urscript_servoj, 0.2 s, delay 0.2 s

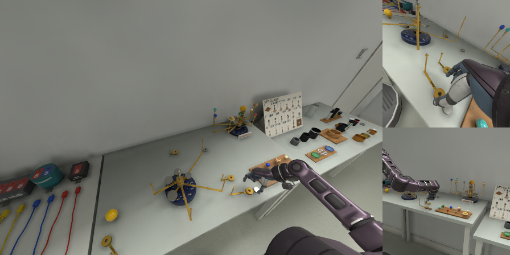R joints -39 55 32 96 101 -62 -36, 298 -401 59, -11 36 -93, 95 32 1, 39, tips 12 4 105, 12 75 106, 5 36 62, -9 34 56, -18 33 50. Torso joints 703. Base. Camera 128 -36 636, 72 -29 -63, -38 -93 0
servoj([-0.6739, 0.9524, 0.5619, 1.6813, 1.7699, -1.0893, -0.6365])
rq_move(131)
set_thumb([0.012, 0.004, 0.105])
set_index([0.012, 0.075, 0.106])
set_middle([0.005, 0.036, 0.062])
set_ring([-0.009, 0.034, 0.056])
set_little([-0.018, 0.033, 0.050])
set_torso([0.703])
set_base([0.000, 0.000, 0.0000])

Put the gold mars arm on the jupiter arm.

servoj([-0.6429, 0.9374, 0.5173, 1.6447, 1.7621, -1.0795, -0.6718])
rq_move(132)
set_thumb([0.013, 0.004, 0.105])
set_little([-0.018, 0.033, 0.049])
set_base([0.000, 0.000, -0.0001])
